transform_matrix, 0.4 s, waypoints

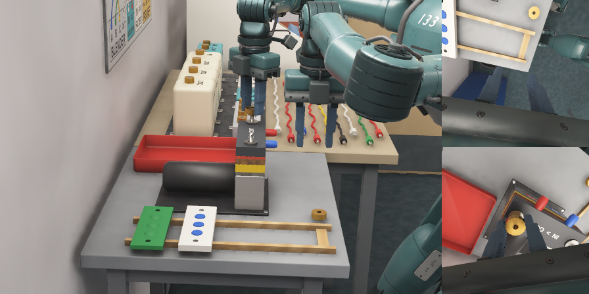R 427 -108 177, 0 0 -100, -66 75 0, 29. L 318 156 202, 0 0 -100, -100 0 0, 39. Base. Camera 432 1359 626, 4 -94 -35, -100 -5 1
right matrix: -0.747 -0.665 0.000 0.427 -0.665 0.747 0.003 -0.108 -0.002 0.002 -1.000 0.177; gripper: 0.029
left matrix: 0.000 -1.000 -0.005 0.318 -1.000 0.000 -0.003 0.156 0.003 0.005 -1.000 0.202; gripper: 0.039
base: 0.000 0.000 0.000

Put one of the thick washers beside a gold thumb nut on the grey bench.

right matrix: -0.848 -0.530 0.002 0.414 -0.530 0.848 0.002 -0.135 -0.003 0.000 -1.000 0.199; gripper: 0.000
left matrix: 0.003 -1.000 -0.004 0.344 -1.000 -0.003 -0.003 0.124 0.003 0.004 -1.000 0.203
